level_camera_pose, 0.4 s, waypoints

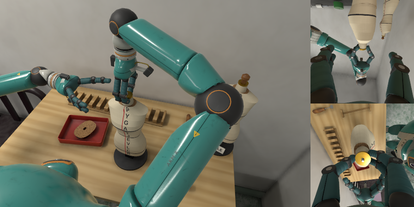R -69 463 509, -1 100 1, -35 0 -94, 27, tips 0 -23 145, 12 22 146, -12 21 146. L -182 497 547, 94 0 -35, 35 -1 94, 126, tips 0 75 146, 12 -74 147, -12 -74 146. Base. Camera 834, 3 70 71, 100 -5 0
R483616377499600501465500406027t500500500i500500500m500500500 L455624387594500465535499594126t500500500i500500500m500500500 B500500500

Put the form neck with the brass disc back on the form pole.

R483616377499600501465500406012t500508498i500494498m500494498
